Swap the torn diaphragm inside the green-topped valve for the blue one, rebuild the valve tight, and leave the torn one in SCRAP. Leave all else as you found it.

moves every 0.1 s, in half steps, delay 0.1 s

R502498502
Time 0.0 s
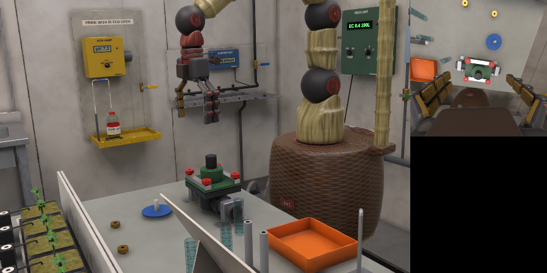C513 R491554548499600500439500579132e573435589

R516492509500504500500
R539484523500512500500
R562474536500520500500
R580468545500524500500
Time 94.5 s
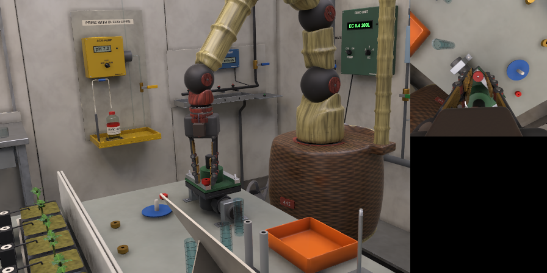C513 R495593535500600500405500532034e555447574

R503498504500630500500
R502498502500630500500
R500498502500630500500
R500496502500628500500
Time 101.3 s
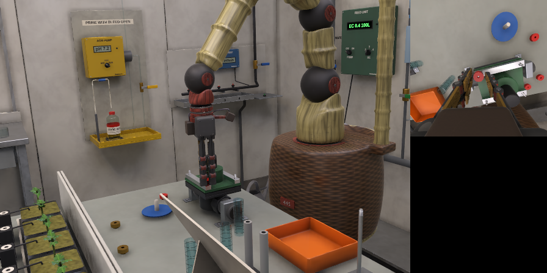C513 R496593535500600500487500599034e556447575

R500496502500630502500
R502498502500628502500
R502496502500620500487
R502498502500580500500
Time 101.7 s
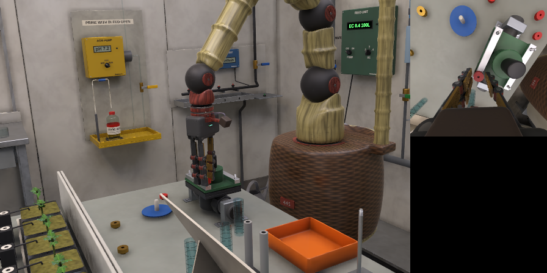C513 R496593535500600500569500572034e556447575

R500496502500534500500
hold
R500496502
hold
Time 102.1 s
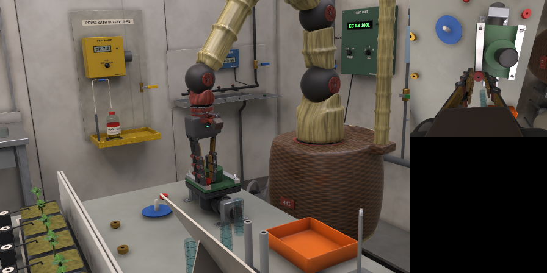C513 R496593535500600500585500553026e556447575

hold
R500496502500500500494
R500496502500492500500
R498496502498450500500
R498496502498404500500
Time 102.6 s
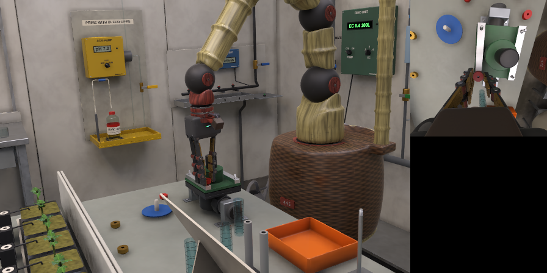C513 R496593535500600500582500557025e556447575

R498496502498376500500
R498496502500370500500
R498496502498370500500
R498496502498370500500
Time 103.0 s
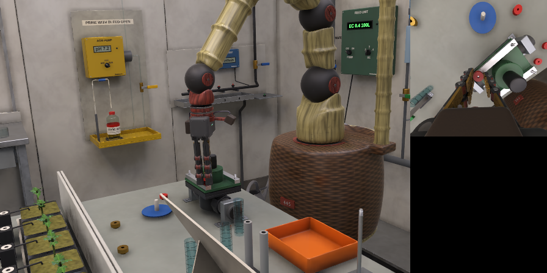C513 R496593536500600500513500599025e556447575

R498496500498370500500
R498496500500370500500
R500496500498372500500
R500496500498372498500
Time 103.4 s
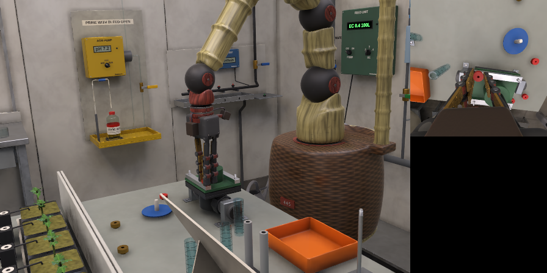C513 R496593535500600500431500572025e556447575

R500496500498370498500
R500496502500370498500
R500496502498370500500
R500496502498370500500
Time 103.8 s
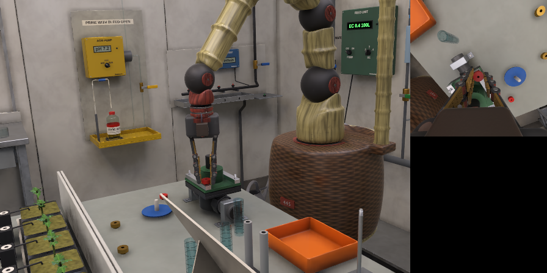C513 R496593535500600500400500502025e556447575

R500496502500370498500
R500496502500370500500
R500496502500370500500
R500496502498370500500
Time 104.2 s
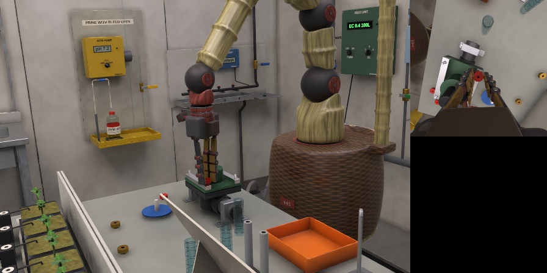C513 R496593535500600500445500416025e556447575

R500496502498372498500
R500496502498380498510
R500496502498420500509
hold
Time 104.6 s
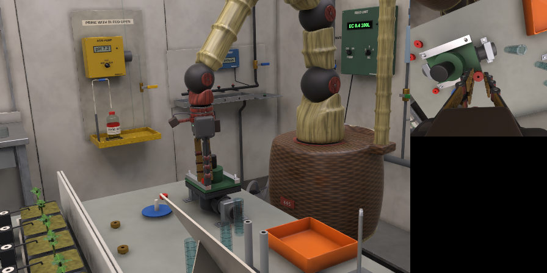C513 R496593535501600500527500404025e556447574

hold
R501496504500500500500
hold
hold
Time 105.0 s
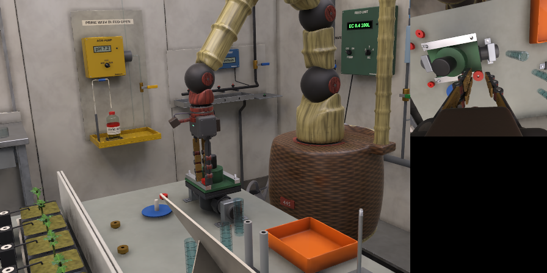C513 R496593535500600500533500406034e556447575

R502498502
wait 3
R500498502500550500500
R500498502500600500500
R500496502500628500500
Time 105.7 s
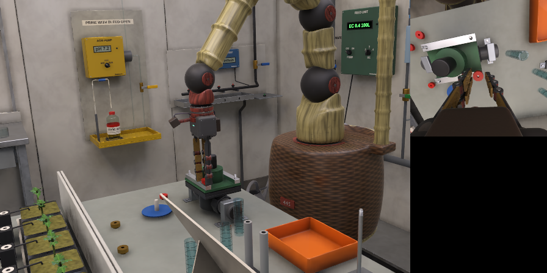C513 R496593535500600500523500403034e556447575

R501496504500628502500
R501496504502630502500
R501498504502630500500
R498498502500630500500
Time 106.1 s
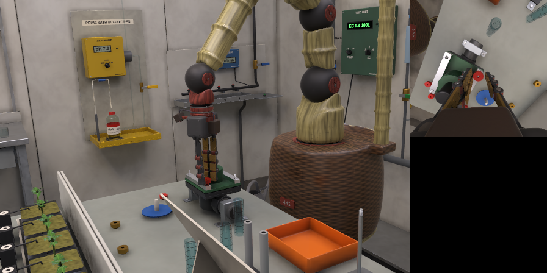C513 R496593535500600500439500421034e556447575

R498498502500628500500
R501496504500628502500
R503496504500630502500
R503498504500630500500
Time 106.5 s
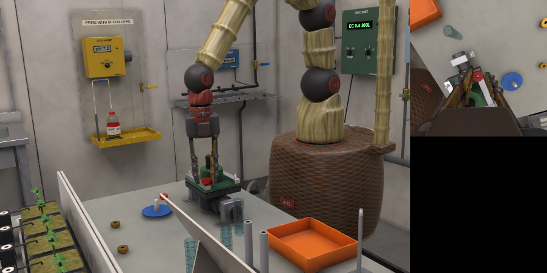C513 R495593535500600500400500498034e556447575

R500498502500630500500
R500496502500628500500
R500496502500628500500
R503496504500630500500
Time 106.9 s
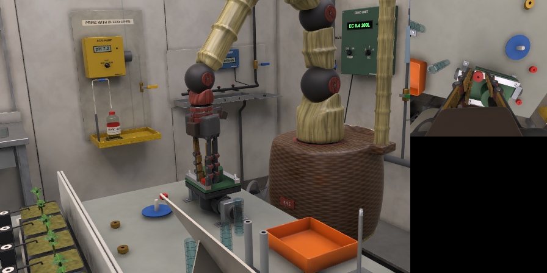C513 R495593535500600500436500577034e556447575

R502496502502630500500
R502498502502630500500
R500498502500630500500
R501498504500630502500
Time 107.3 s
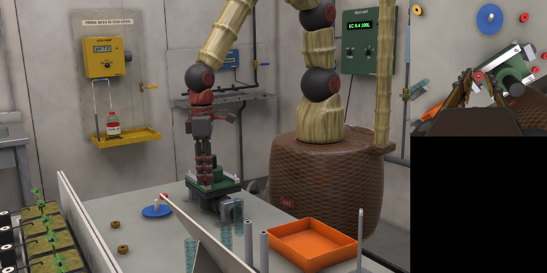C513 R496593535500600500521500598034e556447575

R502496502500620502487
R502496502500578500500
R502496502500534500500
hold
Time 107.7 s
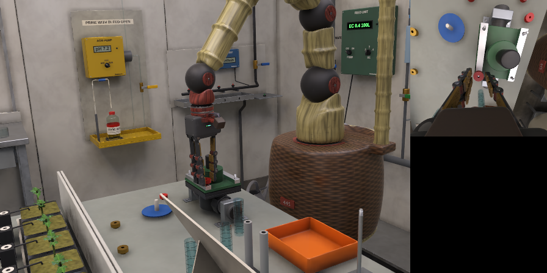C513 R496593535500600500583500555034e556447575

R500498502500500500500
hold
hold
hold
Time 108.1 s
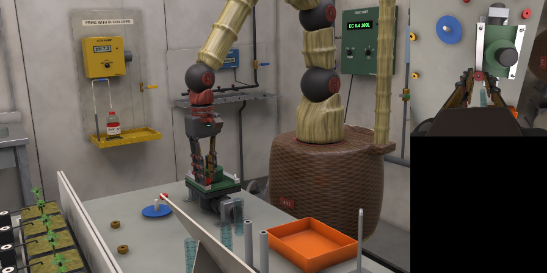C513 R496593535500600500585500553026e556447575

R500498502500492500493
R500498502500450500504
R501498504498404500500
R501498504498376500500
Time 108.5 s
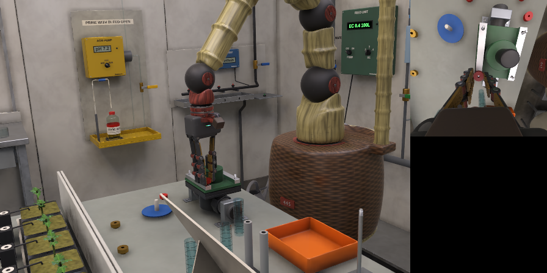C513 R496593535500600500578500563025e556447575

R498498502500372498500
R498498502500370500500
R498498502498370500500
R498498502498370500500
